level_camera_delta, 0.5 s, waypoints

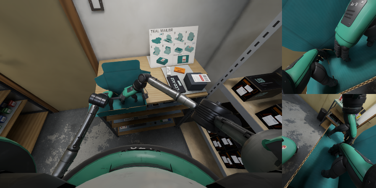R -78 573 349, 0 100 1, -99 0 -16, 66, tips 15 8 125, 21 90 125, 4 88 125, -12 91 122, -27 93 108. L -192 562 333, -1 100 -1, 16 -1 -99, 84, tips 15 2 124, 21 -96 125, 4 -97 125, -13 -96 122, -27 -94 107. Base. Head 0 53. Camera 1410, 0 81 59, 100 0 0

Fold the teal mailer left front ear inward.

R504511499499500499505t500496500i500501500m500502501r500500500l500500500 L405490471500497500499t500500500i500500501m500501500r500500500l499498499 B500500500 E501500
